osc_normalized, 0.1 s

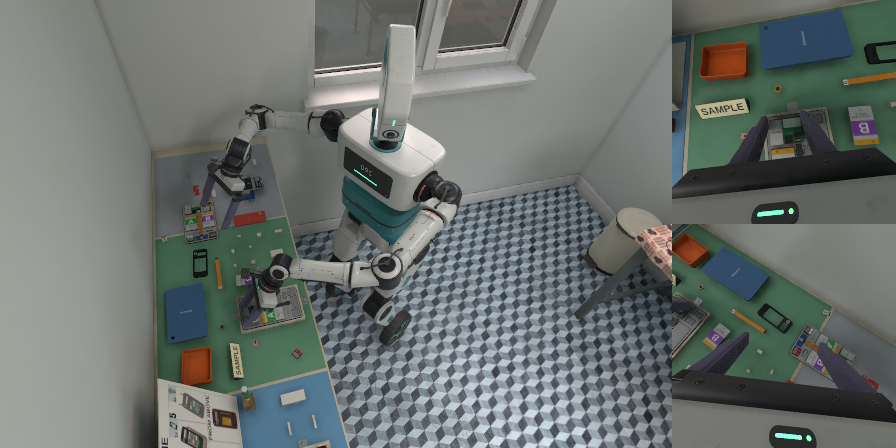R 531 -336 989, 50 -3 -86, -7 -100 0, 128. L 658 -19 867, 44 -24 -87, -49 -87 0, 59. Base. Camera 950 604 2122, -47 -42 -77, -71 71 5

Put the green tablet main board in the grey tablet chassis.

[0.000, 0.000, 0.000, 0.000, 0.000, 0.000, -1.00, 0.004, 0.001, -0.021, 0.000, 0.000, 0.000, 0.14, 0.000, 0.000, 0.000]
